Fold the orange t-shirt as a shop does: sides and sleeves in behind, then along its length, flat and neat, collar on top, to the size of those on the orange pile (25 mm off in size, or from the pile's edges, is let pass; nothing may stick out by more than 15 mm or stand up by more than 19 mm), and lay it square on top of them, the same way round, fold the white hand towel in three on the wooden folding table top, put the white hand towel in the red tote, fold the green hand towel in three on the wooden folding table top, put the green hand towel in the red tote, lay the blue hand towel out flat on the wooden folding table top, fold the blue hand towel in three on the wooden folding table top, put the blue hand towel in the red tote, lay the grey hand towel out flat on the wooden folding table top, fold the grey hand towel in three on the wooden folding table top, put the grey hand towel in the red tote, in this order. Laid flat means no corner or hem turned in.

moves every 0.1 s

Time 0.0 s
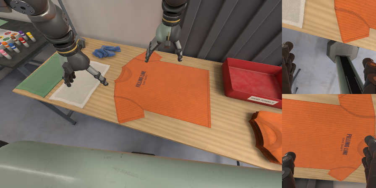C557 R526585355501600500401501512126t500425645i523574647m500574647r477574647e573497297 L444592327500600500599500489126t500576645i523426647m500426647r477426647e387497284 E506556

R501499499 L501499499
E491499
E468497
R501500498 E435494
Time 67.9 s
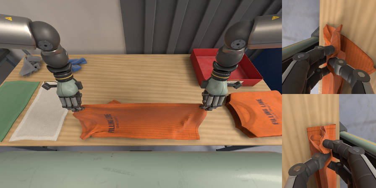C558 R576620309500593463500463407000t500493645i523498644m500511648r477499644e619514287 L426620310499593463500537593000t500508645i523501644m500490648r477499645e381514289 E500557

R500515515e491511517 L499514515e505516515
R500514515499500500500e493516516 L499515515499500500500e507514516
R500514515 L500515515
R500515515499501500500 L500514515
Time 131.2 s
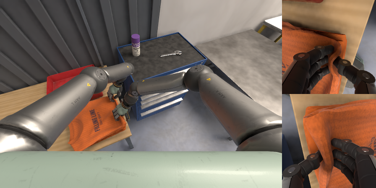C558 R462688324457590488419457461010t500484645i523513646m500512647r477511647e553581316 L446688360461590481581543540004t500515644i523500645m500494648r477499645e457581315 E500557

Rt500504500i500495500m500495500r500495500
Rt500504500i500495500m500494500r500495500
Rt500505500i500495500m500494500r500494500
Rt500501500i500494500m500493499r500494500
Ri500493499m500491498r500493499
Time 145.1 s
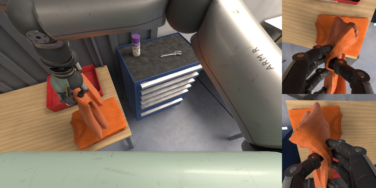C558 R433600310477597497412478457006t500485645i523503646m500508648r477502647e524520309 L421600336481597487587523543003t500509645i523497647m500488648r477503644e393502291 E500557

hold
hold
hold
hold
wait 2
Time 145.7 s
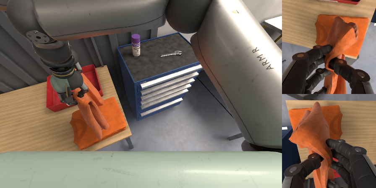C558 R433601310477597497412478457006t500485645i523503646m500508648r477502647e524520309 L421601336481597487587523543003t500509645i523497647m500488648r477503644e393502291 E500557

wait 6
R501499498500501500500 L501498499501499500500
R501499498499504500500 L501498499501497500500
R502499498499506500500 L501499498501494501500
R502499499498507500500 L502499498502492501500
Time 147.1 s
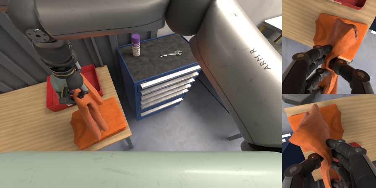C558 R433600310477597497407477472006t500485645i523503646m500508648r477502647e524522310 L421600336482598487579522557003t500509645i523497647m500488648r477503644e392503290 E500557

R501499498498508500500e498499499 L502499499502492501500
R501499498498508500500 L501498499502492501500
R502498498499506500500e498494497 L501498499502493501500
R502499497499505499500 L502499499501495501500
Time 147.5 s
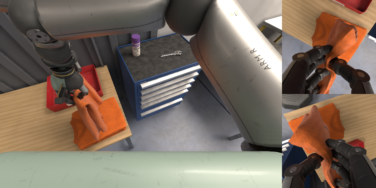C558 R433600310477597498404476485005t500485645i523503646m500508648r477502647e524521309 L421600335482598488571522567003t500509645i523497647m500488648r477502644e392503290 E500557

hold
L501498499
R502499498
hold
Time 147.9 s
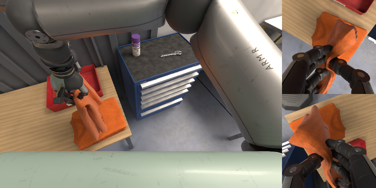C558 R433600310477597498403477487005t500485645i523503646m500508648r477503647e524520309 L421600335482597487569522569003t500509645i523497647m500488648r477502644e392503290 E500557

hold
hold
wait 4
B498504500
B494513500
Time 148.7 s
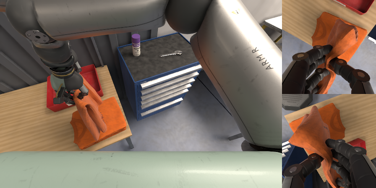C558 R433600310477597498404477487005t500485645i523503646m500508648r477503647e523520309 L421600335482597487569522569003t500509645i523497647m500488648r477502644e391503290 E500557

B488523500
B483533500
R495499494 B479542500
B476548500
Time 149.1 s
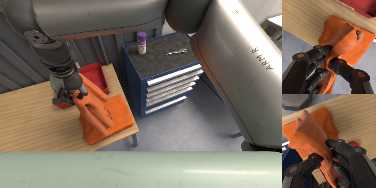C558 R433600309477597498404477487005t500485645i523503646m500508648r477503647e522520308 L420600335481597487569522569003t500509645i523497647m500488648r477502644e390503289 E500557

R498500497500500500500 B473552500
B472554500
R503499499 B473553500
B475550500
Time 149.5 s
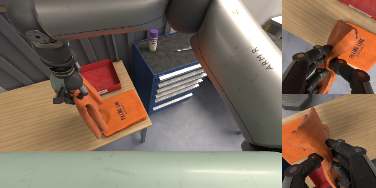C558 R433600310477597498404477487005t500485645i523503646m500508648r477503647e524520309 L421600335482598488569522569003t500509645i523497647m500488648r477502644e392503290 E500557

B476547501
B479541501
B483533500
B489523500
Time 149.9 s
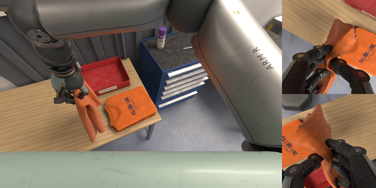C558 R434600310477597498403477487005t500485645i523503646m500508648r477503647e527521311 L422600336482598488569522569003t500509645i523497647m500488648r477502644e395503292 E500557

B494512500
hold
hold
hold
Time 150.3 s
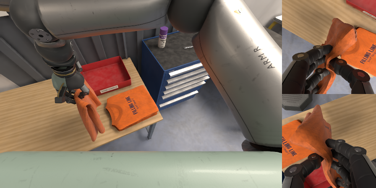C558 R434600310477597498404476488005t500485645i523503646m500508648r477503647e524520309 L422600336481597487569522569003t500509645i523497647m500488648r477502644e392503290 E500557

hold
hold
hold
hold
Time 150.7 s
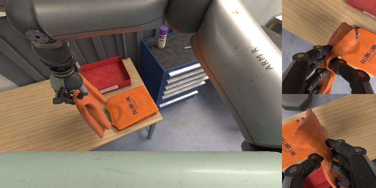C558 R433600310477597498404477487005t500485645i523503646m500508648r477503647e524520309 L421600335482598488569522569003t500509645i523497647m500488648r477502644e392503290 E500557

hold
hold
hold
R501499498 L501499498
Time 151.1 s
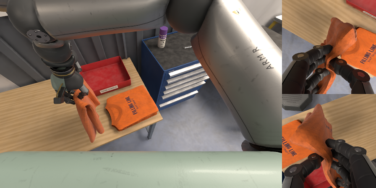C558 R433600310477597498404477487005t500485645i523503646m500508648r477503647e524520309 L421600335482597487569522569003t500509645i523497647m500488648r477502644e391503290 E500557

hold
hold
hold
hold
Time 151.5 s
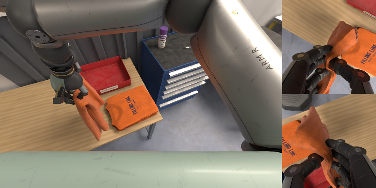C558 R433600310477597498404477487005t500485645i523503646m500508648r477503647e524521309 L421600335482598488569522569003t500509645i523497647m500488648r477502644e392503290 E500557

hold
hold
hold
hold
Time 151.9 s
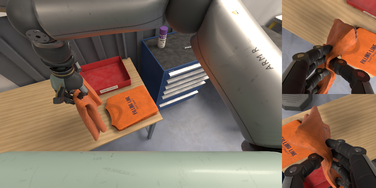C558 R433600310477597498404477487005t500485645i523503646m500508648r477503647e524520309 L421600335482597487569522569003t500509645i523497647m500488648r477502644e391503290 E500557

hold
hold
hold
hold
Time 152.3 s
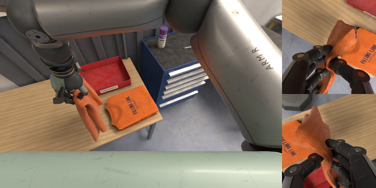C558 R433600310477597498404477487005t500485645i523503646m500508648r477503647e524520309 L421600335482598488569522569003t500509645i523497647m500488648r477502644e392503290 E500557

hold
hold
hold
hold
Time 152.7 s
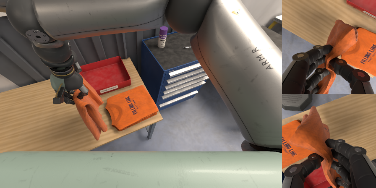C558 R433600310477597498404477487005t500485645i523503646m500508648r477503647e524520309 L421600335482598488569522569003t500509645i523497647m500488648r477502644e391503290 E500557

hold
hold
hold
hold
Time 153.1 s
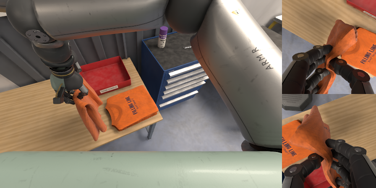C558 R433600310477597498404477487005t500485645i523503646m500508648r477503647e524520309 L421600335482598488569522569003t500509645i523497647m500488648r477502644e391503290 E500557

hold
hold
hold
hold
hold
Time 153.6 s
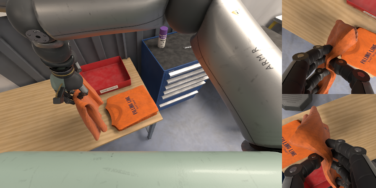C558 R433600310477597498404477487005t500485645i523503646m500508648r477503647e524520309 L421600335482598488569522569003t500509645i523497647m500488648r477502644e392503290 E500557

hold
hold
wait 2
R502500499 L501499500
R502504500 L501504501
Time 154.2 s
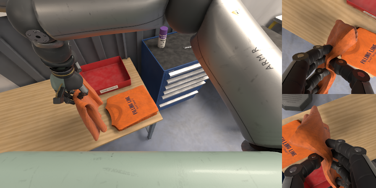C558 R433600310477597498404477487005t500485645i523503646m500508648r477503647e524521309 L421600335482598488569522569003t500509645i523497647m500488648r477502644e392503290 E500557

R502509501 L502509503
R502513503 L502513504
R502516504 L502515505
R503517505 L503516505
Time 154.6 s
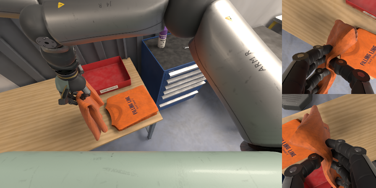C558 R434606312477597498404477487005t500485645i523503646m500508648r477503647e524524310 L421606337482597487569522569003t500509645i523497647m500488648r477502644e392506293 E500557

R505517505 L505516505
R508517504 L507516505
R510516504500500501500 L510515505500500501500
R512515505 L512514505
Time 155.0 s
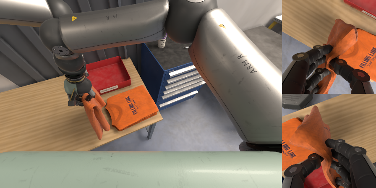C558 R436614314476597497404476488005t500486645i523503646m500508648r477503647e526528312 L424614340481597487569523569003t500509645i523497647m500488648r477502644e396510298 E500557

R514514505500500501500 L514513506500500501500
R515514505499500501500 L514513505
R515513505499500501500 L514513505500499501500
R515513505 L514513505500499501500
